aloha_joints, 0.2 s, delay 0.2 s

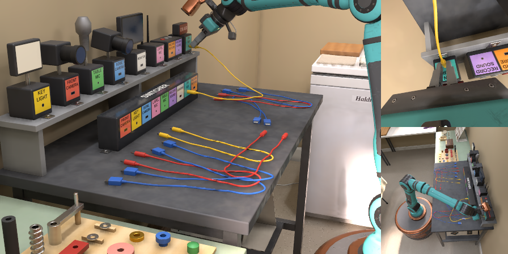R joints 32 10 88 30 45 -44, 810 -382 163, 69 -2 -72, 4 100 0, 10. Camera 211 1381 463, 31 -89 -32, -94 -33 1
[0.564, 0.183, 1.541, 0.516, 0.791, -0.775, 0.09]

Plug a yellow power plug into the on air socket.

[0.558, 0.193, 1.533, 0.518, 0.782, -0.774, 0.00]
